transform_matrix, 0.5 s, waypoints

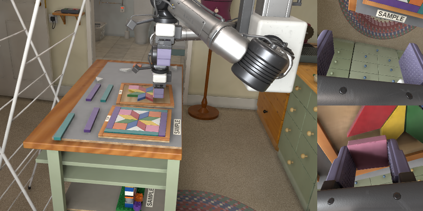R 429 51 915, 1 -19 -98, 2 -98 19, 46. L 419 369 1156, 0 0 -100, 0 -100 0, 94. Base. Camera 430 1311 1419, 0 -91 -41, -100 -2 5
right matrix: 1.000 0.022 0.005 0.429 0.022 -0.982 -0.190 0.051 0.001 0.190 -0.982 0.915; gripper: 0.046
left matrix: 1.000 0.001 -0.001 0.419 0.001 -1.000 0.001 0.369 -0.001 -0.001 -1.000 1.156; gripper: 0.094
base: 0.000 0.000 0.000

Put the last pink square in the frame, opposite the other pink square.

right matrix: 1.000 0.027 0.008 0.426 0.028 -0.980 -0.195 0.056 0.003 0.196 -0.981 0.911; gripper: 0.044
left matrix: 1.000 0.001 -0.001 0.419 0.001 -1.000 0.000 0.369 -0.001 0.000 -1.000 1.156
